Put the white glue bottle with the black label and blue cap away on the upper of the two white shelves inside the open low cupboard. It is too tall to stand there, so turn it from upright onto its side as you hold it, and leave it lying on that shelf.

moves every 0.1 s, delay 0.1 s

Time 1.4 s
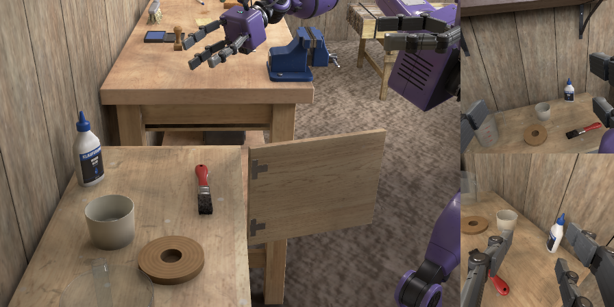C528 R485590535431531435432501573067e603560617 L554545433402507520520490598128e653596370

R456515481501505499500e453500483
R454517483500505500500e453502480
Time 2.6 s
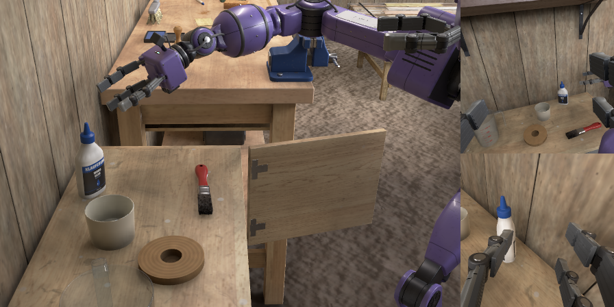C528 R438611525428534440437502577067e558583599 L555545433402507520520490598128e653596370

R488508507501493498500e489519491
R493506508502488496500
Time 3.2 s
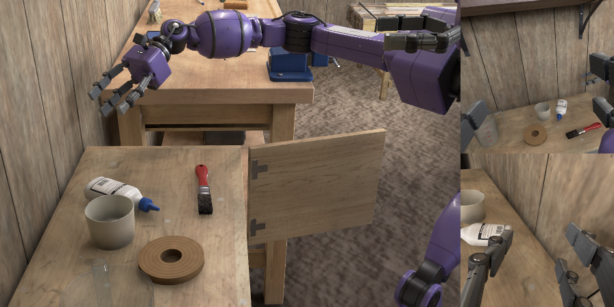C528 R434615528449543425419506559067e549592590 L555545433402507520520490598128e653596370

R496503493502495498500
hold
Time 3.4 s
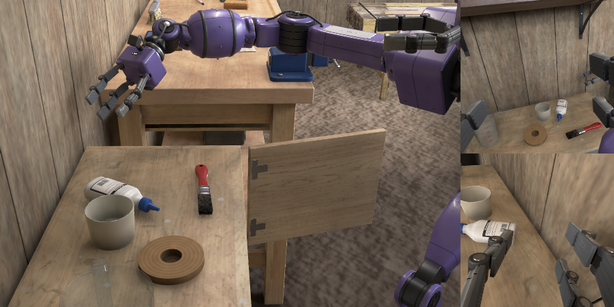C528 R433616526454545423416507554067e545591586 L554545433402507520520490598128e653596370

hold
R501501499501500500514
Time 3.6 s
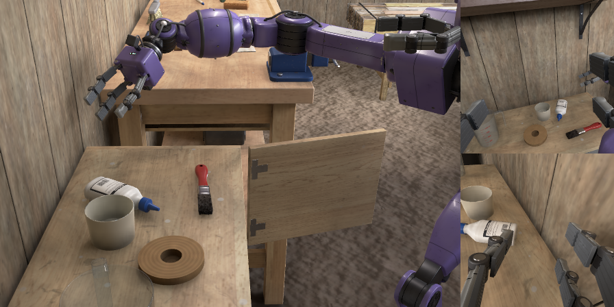C528 R433616525455545423416507553067e544590584 L554545433402507520520490598128e653596370

R502504491502498501500
R503505482503495503500
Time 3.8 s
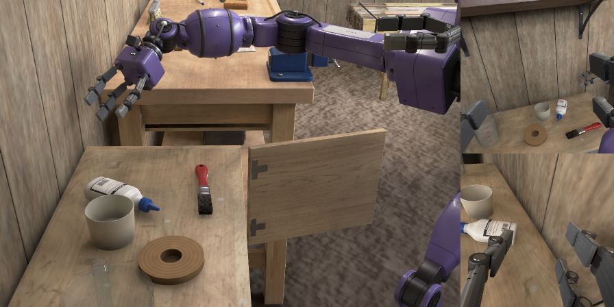C528 R433617525456546423415507553067e544590584 L555545433402507520520490598128e653596370

R504505479505491505500
R505505480507488507500
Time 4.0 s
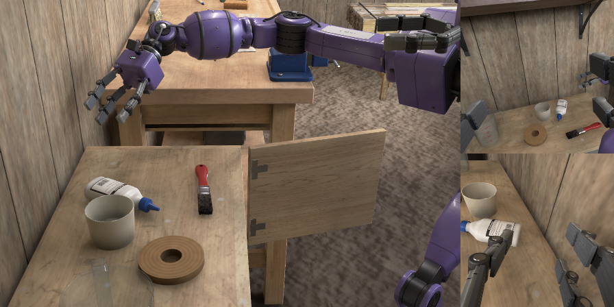C528 R434618520458547422413503549069e543590583 L554545433402507520520490598128e653596370

R505505480509487507500
R506505480510488507500
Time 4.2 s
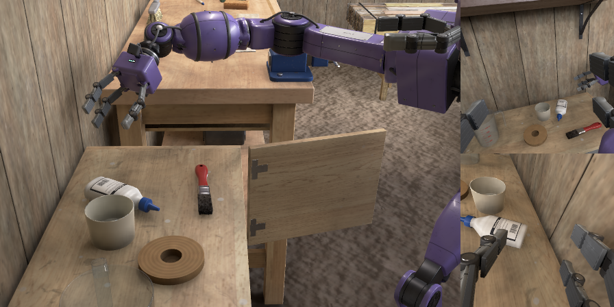C528 R435619516463549421408495540081e541590580 L554545433402507520520490598128e653596370

R507503480511488507500
R508503481512489507500
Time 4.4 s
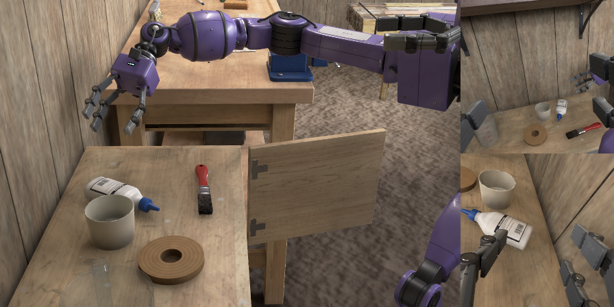C528 R436620511468554422406487531081e539589577 L554545433402507520520490598128e653596370

R507501482513490507500
R508501483514490507500
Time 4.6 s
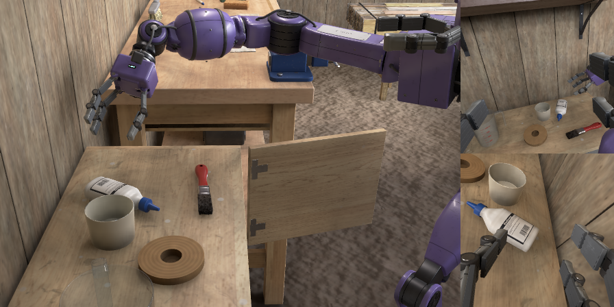C528 R438621507471560425404480521081e538587574 L554545433402507520520490598128e653596370

R508500483514490507500
R509500483514490507500
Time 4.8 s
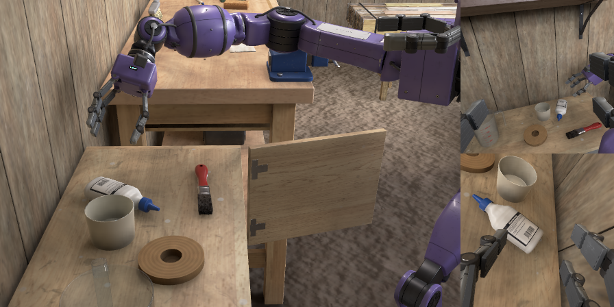C528 R440621503473566430404473511081e537585572 L554545433402507520520490598128e653596370

R509499484514491507500
R508498486514491507500
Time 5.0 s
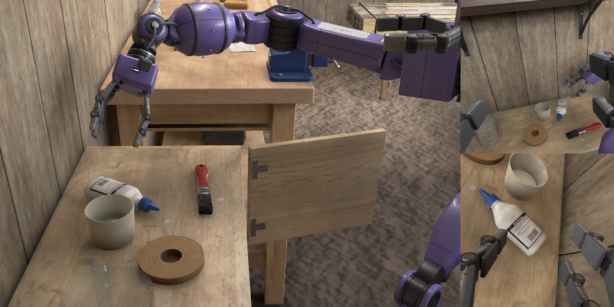C528 R442621499475572435406467500081e536584570 L554545433402507520520490598128e653596370

R508498486514491507500
R508498486514491506500
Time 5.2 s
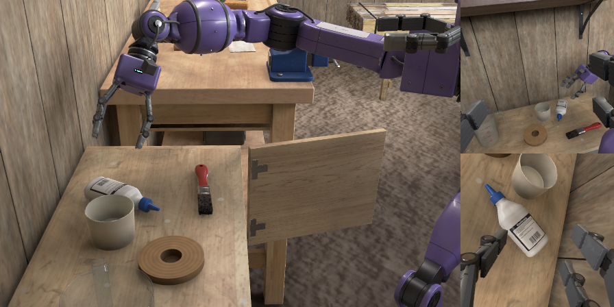C528 R443620496475577442408463490081e535583568 L555545433402507520520490598128e653596370

R508497488514491506500
R507496489513491507500
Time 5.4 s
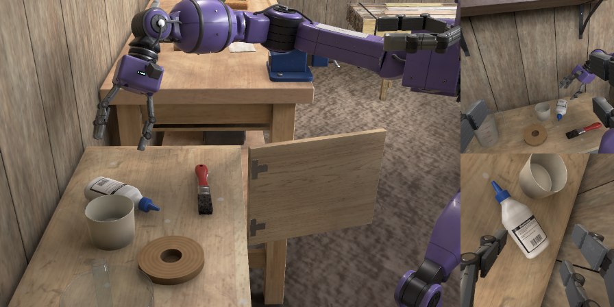C528 R445620493475582449411460479081e534583566 L554545433402507520520490598128e653596370

R507497489514491507500
R506498490514491506500
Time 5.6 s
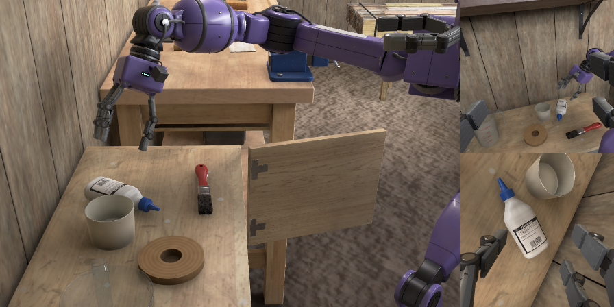C528 R447619491474586456415458469081e532583564 L555545433402507520520490598128e653596370

R506498491514491505500
R506498492514490505500
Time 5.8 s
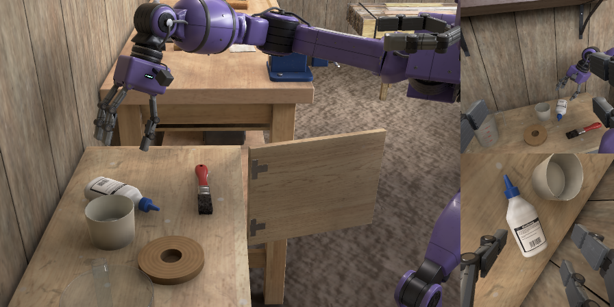C528 R448619489473589464419458459081e531584561 L554545433402507520520490598128e653596370

R505498492514490505500
R504499493514490505500
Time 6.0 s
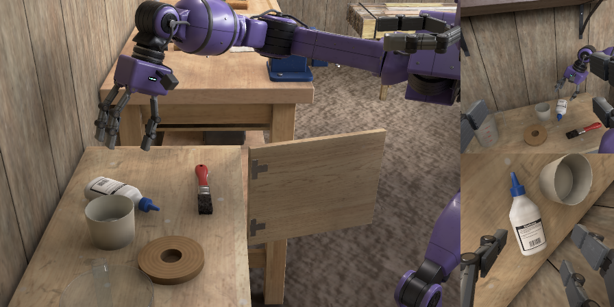C528 R449618487472592471424460448081e529585557 L554545433402507520520490598128e653596370

R503499494514490505500
R502500495515490505500
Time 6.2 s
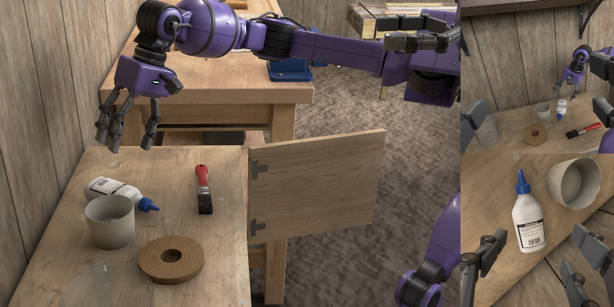C528 R450618486470593479430464438081e528585554 L554545433402507520520490598128e653596370

R502501496515490504500
R501502497514490504500
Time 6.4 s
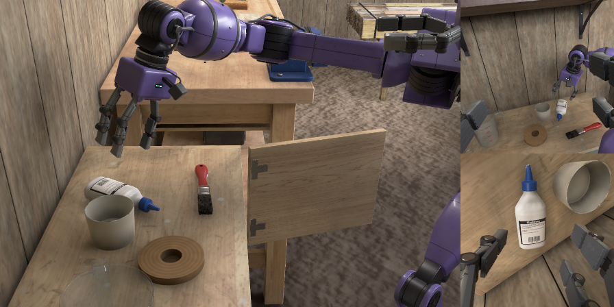C528 R450618485468594488437469429081e527586550 L554545433402507520520490598128e653596370

R500502498513491504500
R500503498512492503500
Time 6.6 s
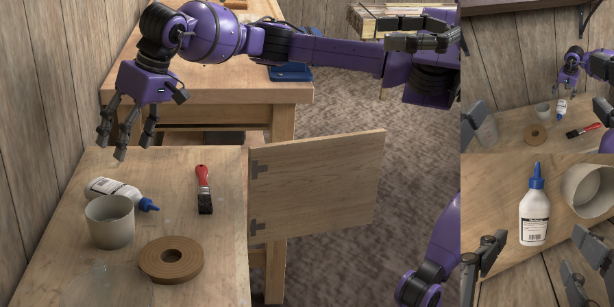C528 R450618484466594495443475422081e526586547 L554545433402507520520490598128e653596370

R499505498510493502500
R498506499507495501500
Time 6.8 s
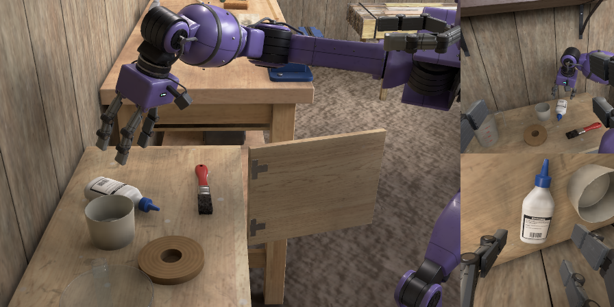C528 R451619484464593501448481416081e525586544 L555545433402507520520490598128e653596370

R499504500503498501500
hold
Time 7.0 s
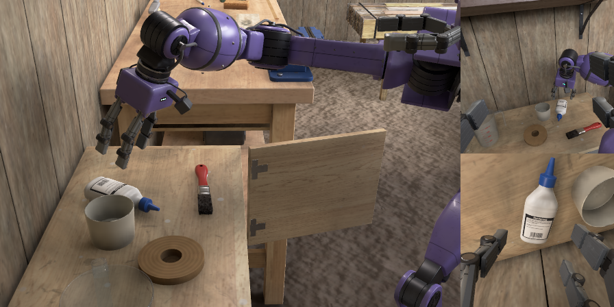C528 R450620483464593504451485414081e525587543 L554545433402507520520490598128e653596370

R500500501500500500500
hold
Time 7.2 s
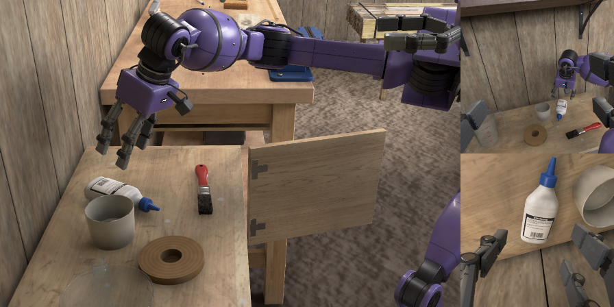C528 R450620484463593504451485414081e525587543 L555545433402507520520490597128e653596370

hold
R496510500
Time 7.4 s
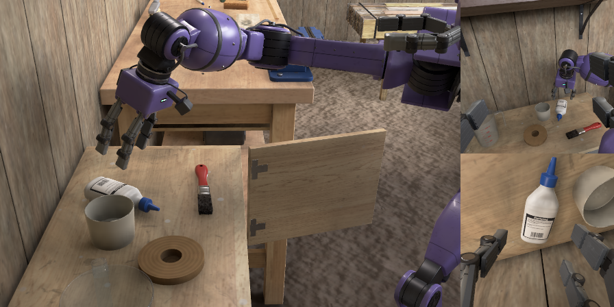C528 R450620484463593504451485414081e525587543 L554545433402507520520490597128e653596370

R492520501
R488528501
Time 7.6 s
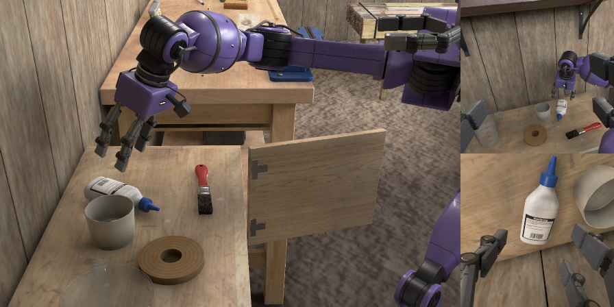C528 R449623484463593504451485414081e525587543 L555545433402507520520490598128e653596370

R486531502
R488531501500499501500
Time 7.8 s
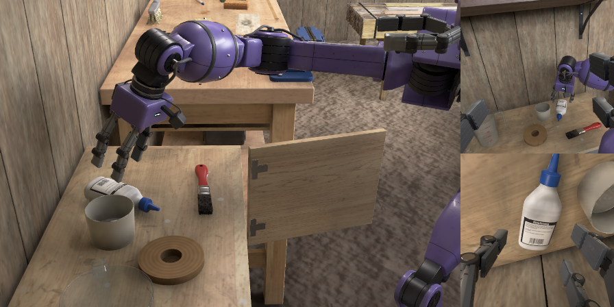C528 R446630484464593504451485414081e525590542 L554545433402507520520490598128e653596370

R489528501
R490524501
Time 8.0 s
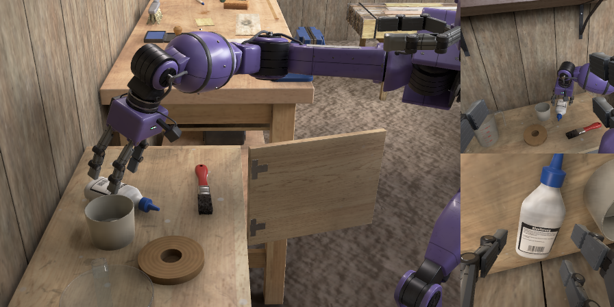C528 R443637484463593504452485414081e524592541 L554545433402507520520490598128e653596370

R492520501
R494516501
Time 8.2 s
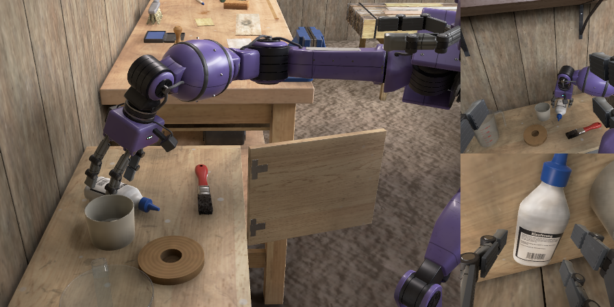C528 R441642485463593504452485414081e524594541 L554545433402507520520490598128e653596370

R495511501
R498506501
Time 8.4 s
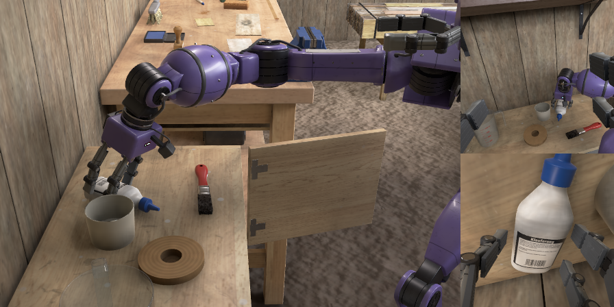C528 R440645485463593504452485414081e524596540 L554545433402507520520490598128e653596370

hold
hold
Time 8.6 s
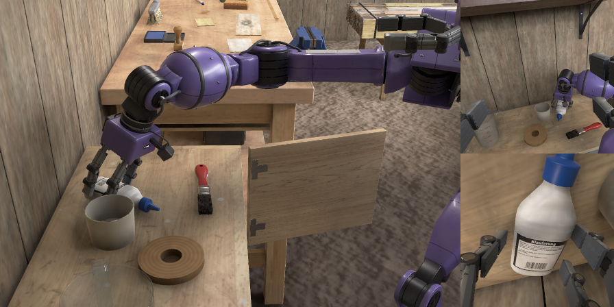C528 R440646485463593504452485414081e524597540 L554545433402507520520490598128e653596370

R500500500
R500500500500500500460
R500500500500500500460
R500500500500500500460
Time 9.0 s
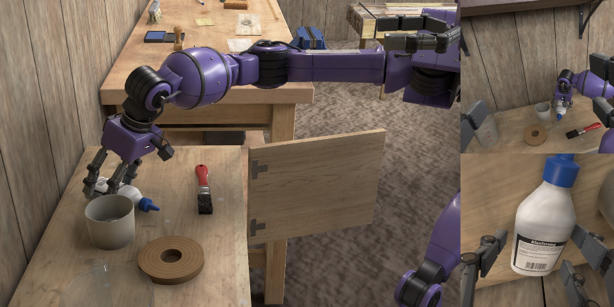C528 R440646485463593504452485414081e524597540 L554545433402507520520490597128e653596370

hold
R500500500500500500460
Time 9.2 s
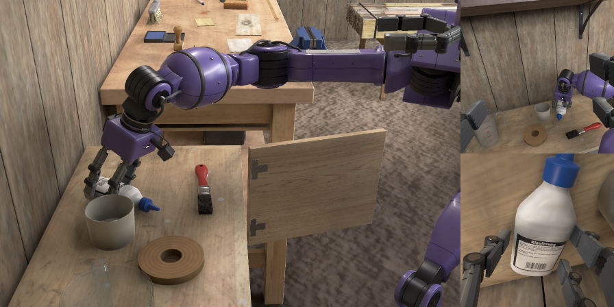C528 R440646485463593504452484414066e524597540 L554545433402507520520490597128e653596370

R500500500500500500490
R500499500499500500490
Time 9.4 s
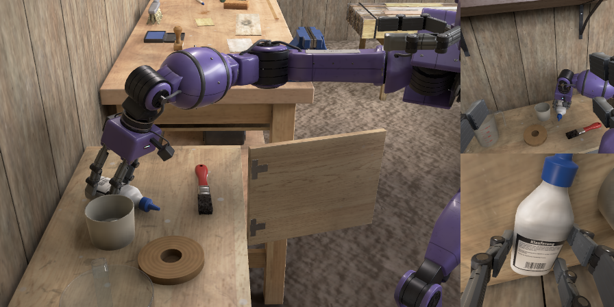C528 R440646485463593504452485414063e524597540 L555545433402507520520490597128e653596370

R500491500498501499490
R499482500496503497490
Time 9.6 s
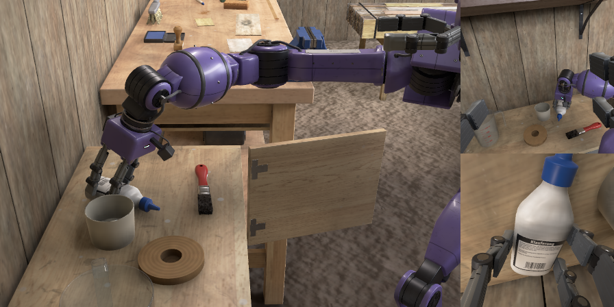C528 R440646485463593503452484414062e524597540 L554545433402507520520490597128e653596370

R499480501492505496500
R499484501488507494500
